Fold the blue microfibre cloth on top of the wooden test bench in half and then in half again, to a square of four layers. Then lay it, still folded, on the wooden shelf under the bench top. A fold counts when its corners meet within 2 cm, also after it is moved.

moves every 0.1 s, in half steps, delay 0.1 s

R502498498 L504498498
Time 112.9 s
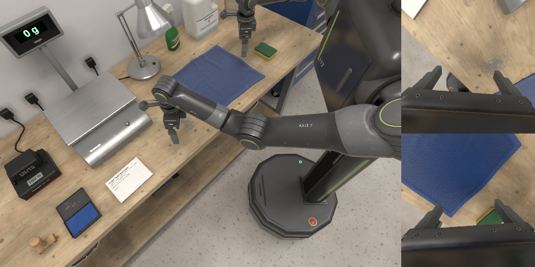C558 R534685474500600500501500600110e597643508 L466691373500600500501500600110e531656346

R502492498 L504492498
R502478498e498484498 L502480498e496478500
R504462498e498468498 L502464498e496460498
R504450498e498456500 L504450498e494452501
R504448498e496454502 L504448498e494452501
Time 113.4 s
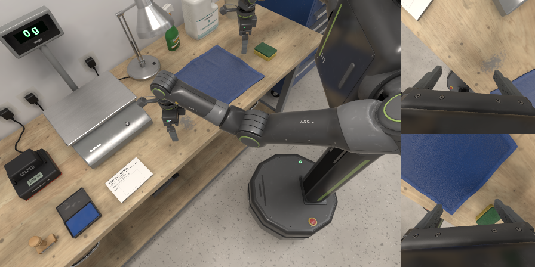C558 R534678474500600500501500600110e597635509 L466684373500600500501500600110e531650346

R502454500e496460498 L502454498e494454501
R502460500e498466496 L502460498e496456498
R502464498e499472494 L502466498e498458498
R504474498e501484490 L504476498e500462498
hold
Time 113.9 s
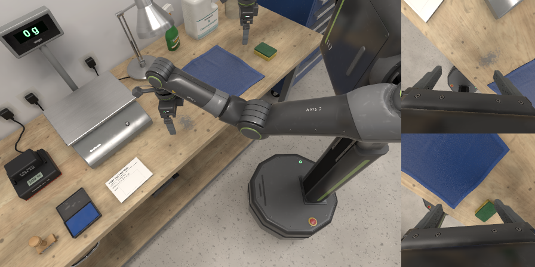C558 R534667474500600500501500600110e597625508 L466673373500600500501500600110e531639346

hold
L502498498
hold
hold
R496504482496516498464 L494508466508500503500
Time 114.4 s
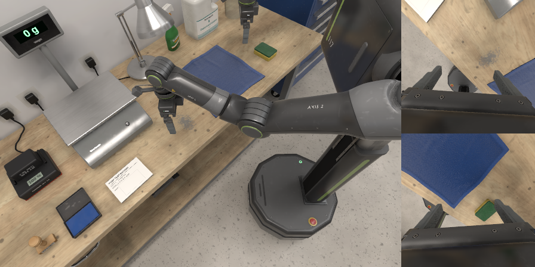C558 R534668474501600499503501600110e597625508 L466674373500600501501499600110e531639346

R490510467492530497500 L485520433515500504500
R485512457492534497500 L481524420517500504500
R485512457492536497500 L485522419515500504500
R488512461492536497500 L498524422513500507500
R490512463492534497500 L510522426513500509500
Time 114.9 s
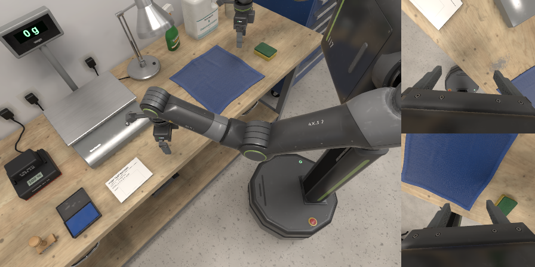C558 R529672464502600490536508593074e592640499 L462681351495599514501486599110e532647329

R490512463490534497500 L529522433511502509500
R488512463490536497500 L543522435509502509500
R486512461492536497500 L549520436507500509500
R486512459492534497500 L549518434505502510500
R486512461490534497500 L549514434505502508500
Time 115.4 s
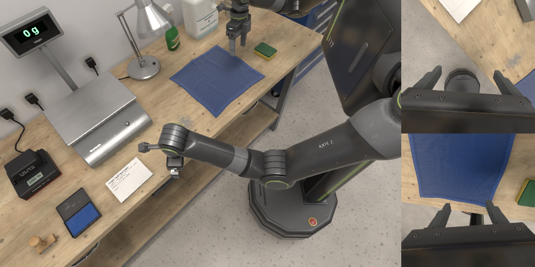C558 R525676454500598481565515575074e588651488 L473686334486597522505479598110e547660314

R486512461490534497500 L551510434505502506500
R486512461492536497500 L553508436503502506500
R486512461492536497500 L554506442503502506500
R486512463490534497500 L535502466
R486512463490534497500 L513500489
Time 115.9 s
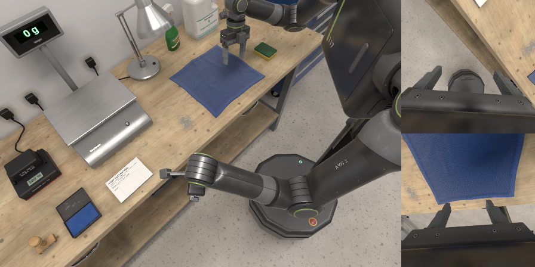C558 R521679443496596472586518548074e586658478 L485688320482595525507476597110e560666299

R484514464492536497500
R484514464492536497500
R484512464490534497500
R486512463490534497500
R486512463492534497500
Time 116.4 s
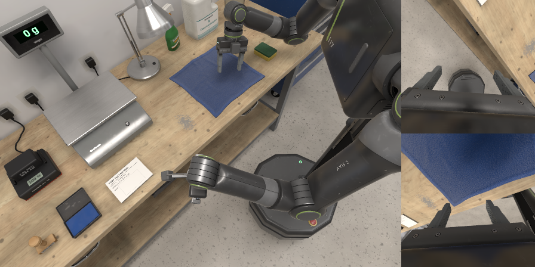C558 R516683435489594467597517518074e585665467 L484688321483595525507476597110e560666299

R486512463492536497500
R484512464490536497500
R484512464490534497500
R484512465492534497500
R486512465492536497500
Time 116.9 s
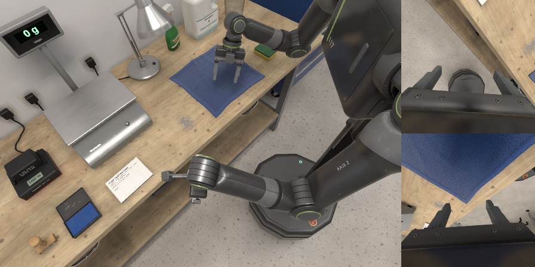C558 R511687425481591463598514483074e586670453 L484688321483595525507476597110e560666299

R486512465492536497500
R484512465490534497500
R484512465490534497500
R484514465492534497500
R484514465492536497500
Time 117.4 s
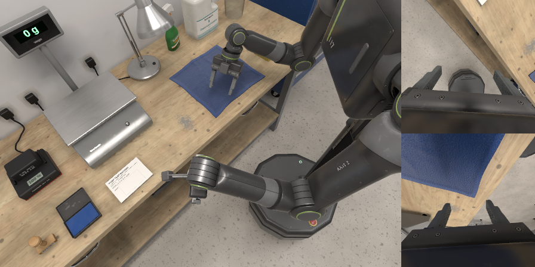C558 R505691414471588464585507448074e588673438 L484688321483595525507476597110e560666299

R484512465492536497500
R484514467492534497500
R485518469492532497500
R481536470494522499500
R477552470498510500500
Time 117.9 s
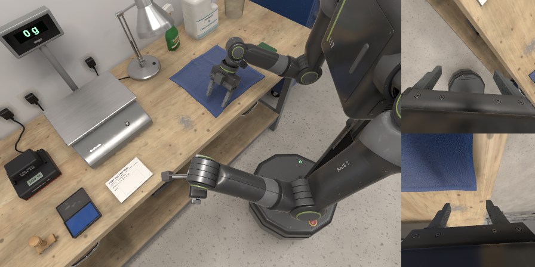C558 R501697406464587466568500427074e590673422 L484688320483595525507476597110e560666299

R484536484
R495510494
hold
hold
hold
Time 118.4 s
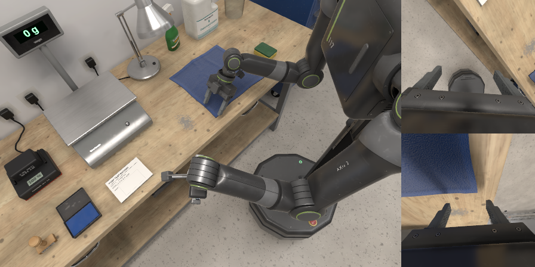C558 R498702404463587467568501426074e589673419 L484688320483595525507476597110e560666299

hold
R502498502
L502498500
hold
R502498502
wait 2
R502510498498498500462
R502522496
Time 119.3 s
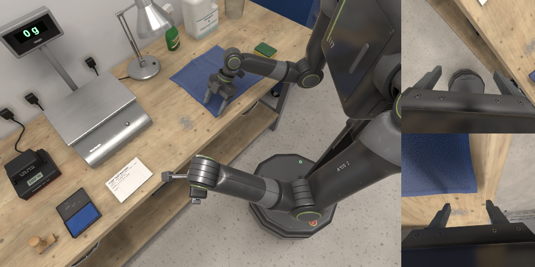C558 R498702404463587467568500426074e590673420 L484688320483595525507476597110e560666299

R502528496498498500500
R502526496
R502516500500498500500
R502504500
hold
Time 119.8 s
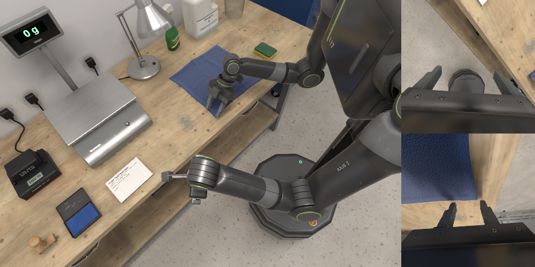C558 R498708403464586465569500428036e590673420 L484688320483595525507476597110e560666299

hold
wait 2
R502502500
R502506500
R502508500
R502508500
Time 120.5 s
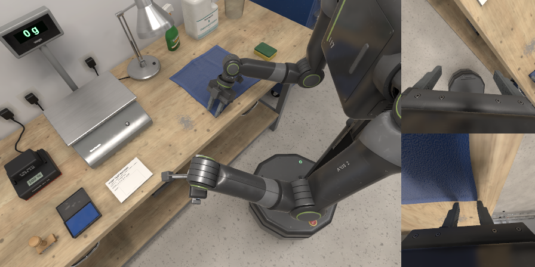C558 R498709403464586465569500428036e590673420 L484688320483595525507476597110e560666299

R502508502
R502510502
R502510502
R502498502
hold
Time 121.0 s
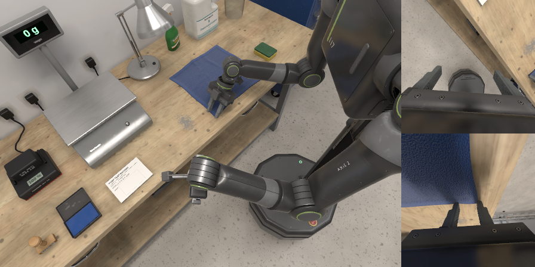C558 R498711403463586465569500428036e591673420 L485688320483595525507476597110e560666299

hold
hold
hold
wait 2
R502502500
R502504500502498500500
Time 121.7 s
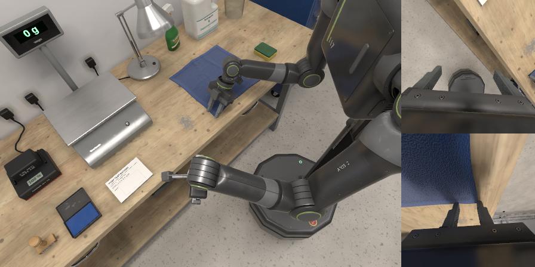C558 R498711403464586465569500428036e591673420 L484688320483595525507476597110e560666299

R502504498
R500504500500500500490
R494504505500500500490
R489504511500500500490
R486504516
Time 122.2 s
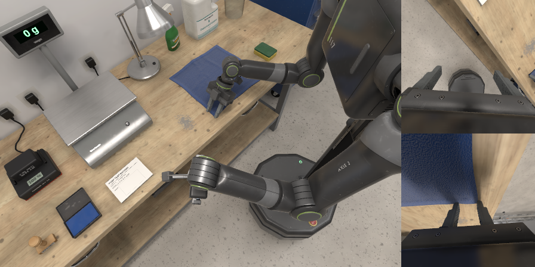C558 R497711403464587466570501428026e589673421 L485688320483595525507476597110e560666299

R486506516500500500490
R491506511500500500490
R498506504500500500492
R500506502500500500492
R502506502
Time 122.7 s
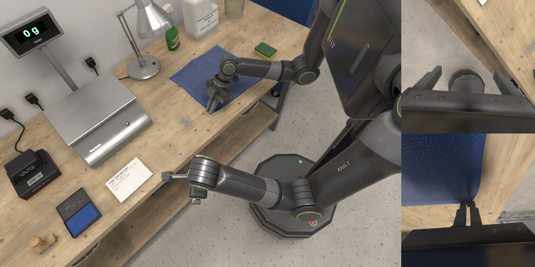C558 R494711405463586465570501428007e587673424 L485688320483595525507476597110e560666299

hold
hold
R520470514496492500500
R541444526488484503500
R552440535485480508495
R563452541481478508500
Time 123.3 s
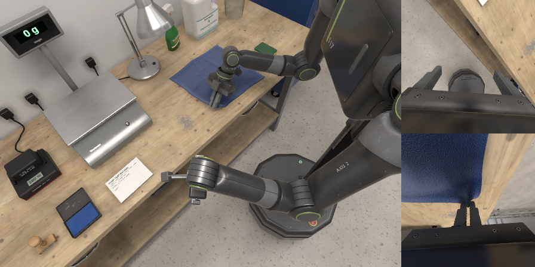C558 R501702410465583456576498435006e592674434 L484688320483595525507476597110e560666299

R569468545479474510500
R574482548479472510500
R574488550477470511500
R574488550477470511500
R576492548479472508500
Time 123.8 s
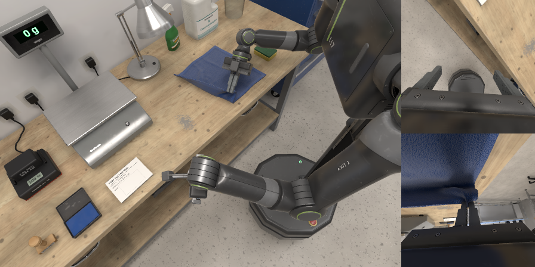C558 R521697424472568433591495458003e609665465 L485688321483595525507476597110e560666299

R576496548479474508500
R574506548481476508500
R571514547485480508500
R569518545487482505500
R569520545488482505500
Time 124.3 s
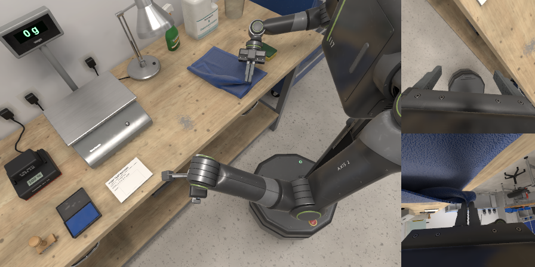C558 R541699437483555418597497478003e621653481 L485688321483595525507476597110e560666299

R569522547488482505500
R565520543488484505500
R541512526492490505500
hold
hold
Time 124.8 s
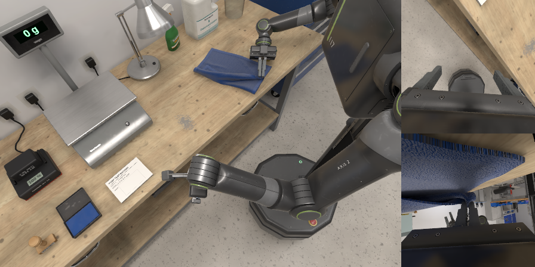C558 R553703446490547412599499488003e625648485 L485688321483595524507476597110e560666299

R502498496
hold
hold
hold
R504500496
hold
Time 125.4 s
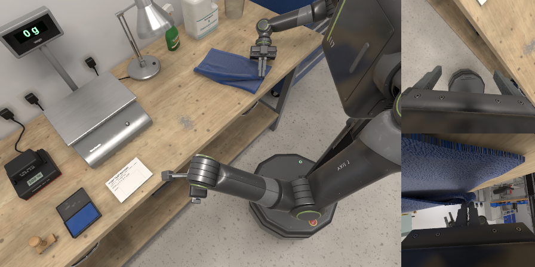C558 R553703446490547412599499489003e625648485 L484688321483595524507476597110e560666299

hold
hold
hold
L528530483499498490500
L555562468498494482500
L566572461496494478500
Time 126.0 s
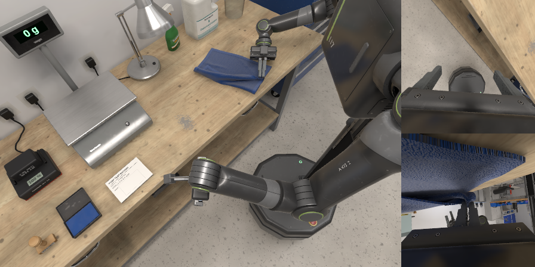C558 R553703446490547412599499489003e625648485 L490695317489597523503477597110e564667297

L568568462496494478500
L571564464498494478500
L573562464498494478500
L575560464496494478500
L577558466496494478500
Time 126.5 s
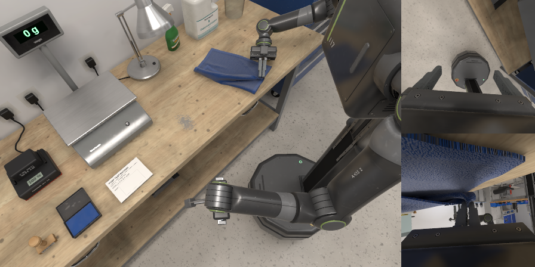C558 R553703445490547413599499489003e625648485 L511714307510598519492481598110e577670293

L579554467496494480500
L581550467496494480500
L585548467496494478500
L581542471498496480500
L550524482499498488500
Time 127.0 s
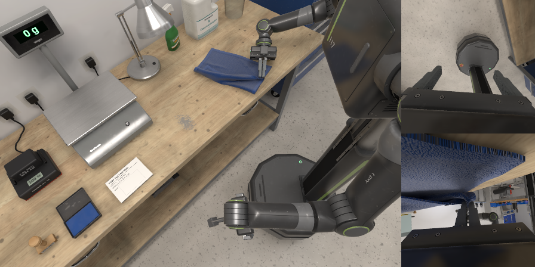C558 R553703445490547413599499489003e625648485 L531727299526595517485486598110e590671290

hold
L500500498
hold
hold
hold
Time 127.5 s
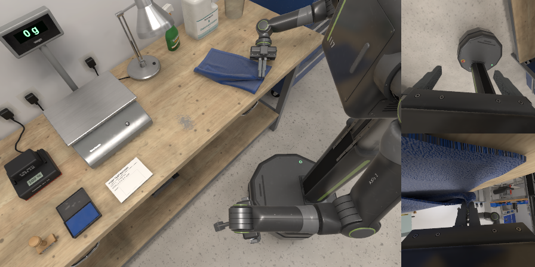C558 R553703445490547413599499489003e625648485 L533728298528595517484487598110e591671289

R495470487512504497500
R483440474523510493500
R480430468525514493500
R480434466525514493500
R476444460525514491500
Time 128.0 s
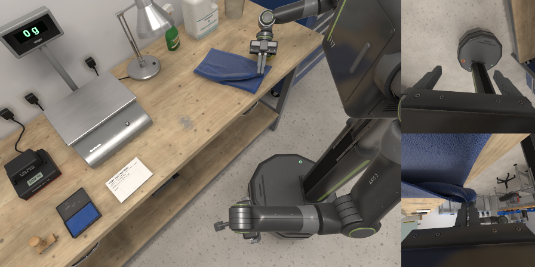C558 R548688438486566426598497478003e628642491 L533728298528595517484487598110e591671289

R469456453527514491500
R464470448529516491500
R460482446529516491500
R458492446529518491500
R458502446529518493500
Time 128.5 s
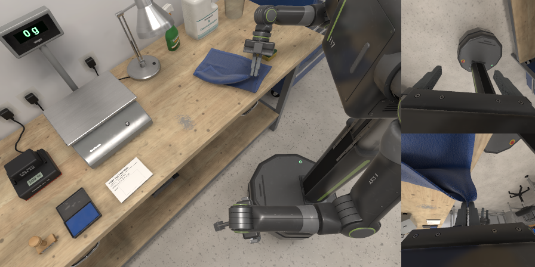C558 R537683424482584449593497463003e615661472 L533728298528595517484487598110e591671289

R458514448527514493500
R459524452525512491500
R461532454523512491500
R465534457519510494500
R481520474514506497500
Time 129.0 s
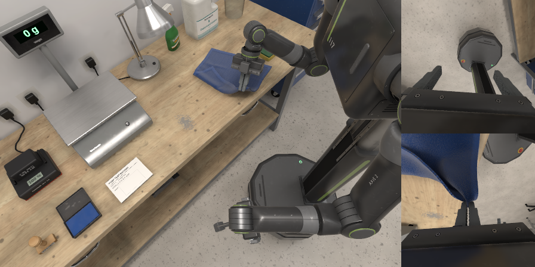C558 R526690412484593467588499453003e599674427 L533728298528595517484487598110e591671289

hold
R502500504500502502500
hold
L502498502
hold
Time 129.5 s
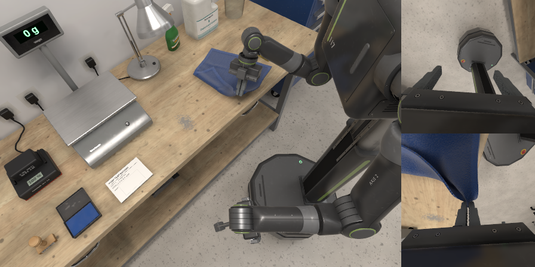C558 R526691411484594470588500452003e599673423 L533728298528595517484487598110e591671289

hold
R500500502
hold
hold
hold
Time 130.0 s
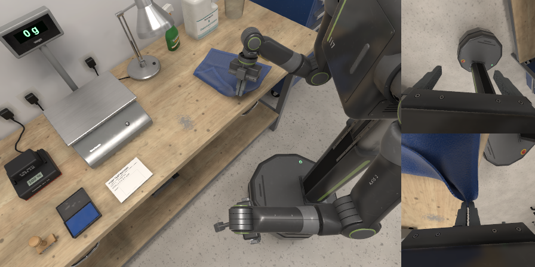C558 R526691411484594470588500452003e599674423 L533728298528595517484487598110e591671289

R492526501496502502500
R482552500492502505500
R482558502492502505500
R486554502494502505500
R492550501
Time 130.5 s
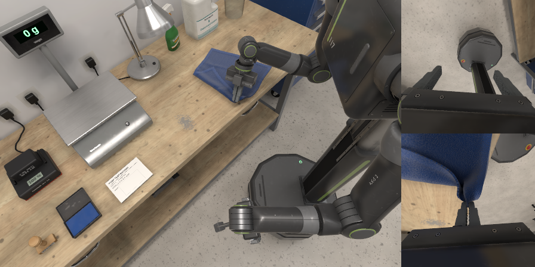C558 R522703411481592465587500451003e602674427 L533728298528595517484487598110e591671289

R498542500498500502539
R502522502
hold
hold
R502500500
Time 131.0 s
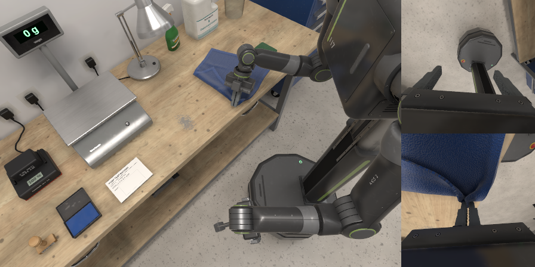C558 R521708412480591465588500452013e603674427 L533728298528595517484487598110e591671289

hold
hold
hold
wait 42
R502494502
R505468508
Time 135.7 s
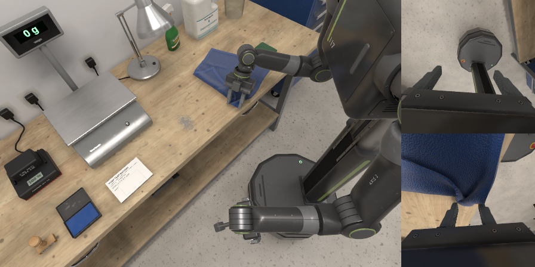C558 R521708411480591465587500451042e603674427 L533728298528595517484487598110e591671289

R505442513
R497442525504492500500
R488458534506482499500
R474478541508474501500
R467492546510468503500
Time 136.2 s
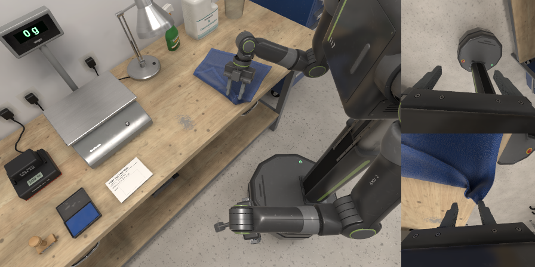C558 R519696418484593466593502462042e595673439 L533728298528595517484487598110e591671289

R465496548510466503500
R465496548512466501500
R465496548512468501500
R465496546510468503500
R465496548510466503500
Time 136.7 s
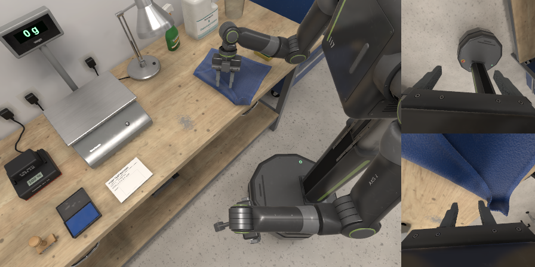C558 R509696430492596472599506491042e580669453 L533728298528595517484487598110e591671289

R465496548512466503500
R465496548512466503500
R465496546512466503500
R463494546512468503500
R463494546512468503500
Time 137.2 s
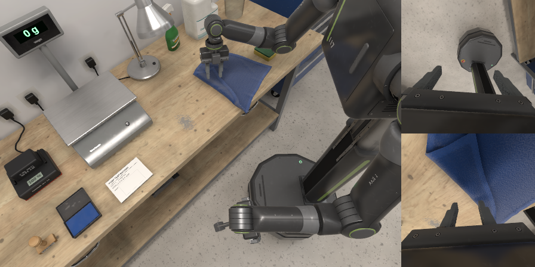C558 R499695443498598481597507524042e568664460 L533728298528595517484487598110e591671289

R465496548512466503500
R465496548512466501500
R463494548512466501500
R463494548510466503500
R463496546510468503500
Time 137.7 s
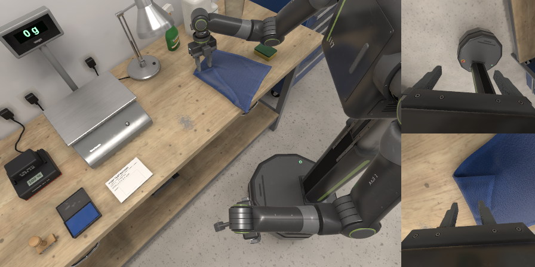C558 R487694458501600492582504557042e558657465 L533728298528595517484487598110e591671289

R465498546512468503500
R472510537510474503500
R481520526506482503500
R491516513504490502500
hold
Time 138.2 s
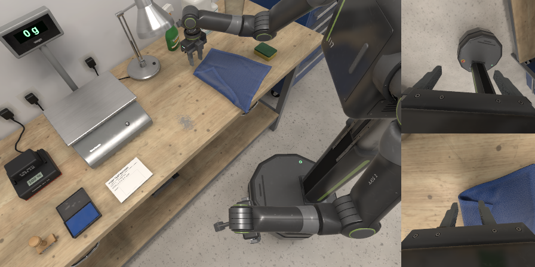C558 R480697467500600500569500573042e552654465 L533728298528595517484487598110e591671289

hold
hold
hold
R502498500
R515508508500508500460
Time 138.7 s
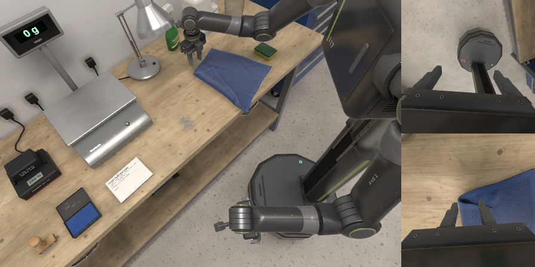C558 R480697467500600500569500573042e552654465 L533728298528595517484487598110e591671289

R539526522500522500460
R556538532500532500460
R562542536500534502500
R547542525500526502463
R523538510500514500500
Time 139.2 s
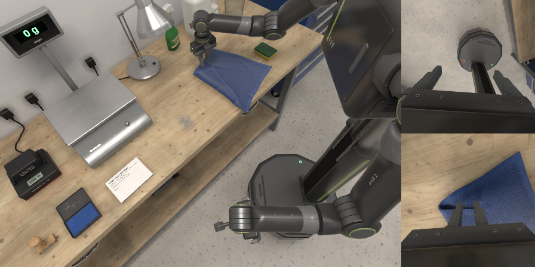C558 R492707475500600500584500554008e565658470 L533727298528595517484487598110e591671289

R497526486500510498500
R476512462500516500500
R468500447500524500500
R468498445500526500500
R468496447500526502500
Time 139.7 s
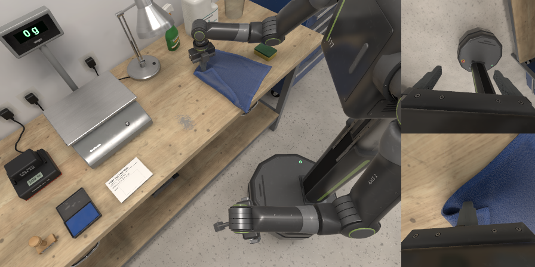C558 R485711464500600500593500536000e559659462 L533728298528595517484487598110e591671289

R468496449500526500500
R468498447500526500500
R468498447500526500500
R468498447500526500500
R468498447500526502500
